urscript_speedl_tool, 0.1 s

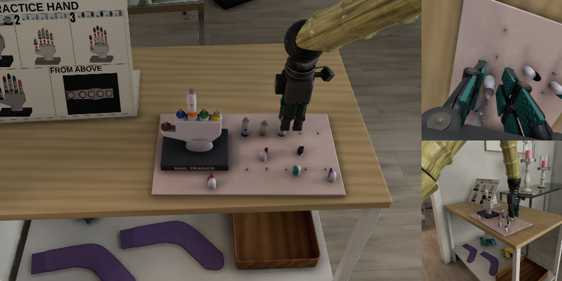R 190 803 791, 0 100 1, -1 1 -100, 27. Camera 869, 0 74 67, 100 1 0

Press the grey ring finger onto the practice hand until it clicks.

speedl(in_tool([0.000, 0.000, 0.000, 0.00, 0.00, 0.00]), a=5)
rq_move(255)
